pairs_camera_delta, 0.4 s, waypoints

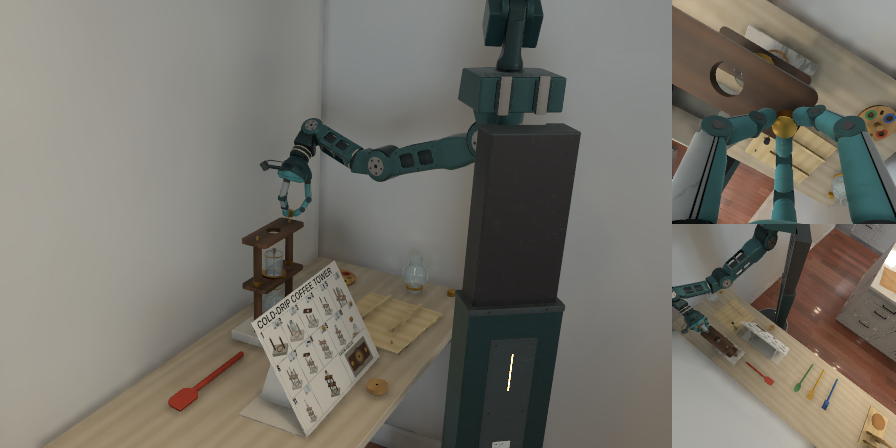R -136 -40 2210, -16 96 22, 48 -12 87, 20, tips 0 -18 152, 16 9 152, -16 9 152. Base. Camera 1094, 3 -94 -35

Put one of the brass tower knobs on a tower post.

position x=-1 y=+3 z=+1 rotation rx=+0.1 ry=+0.0 rz=+0.1 grip=-15 thumb thumb_x=+0 thumb_y=+11 thumb_z=-4 index index_x=-14 index_y=-5 index_z=-6 middle middle_x=+14 middle_y=-8 middle_z=-8 | base forward=+0 left=+0 turn_left=+0.0
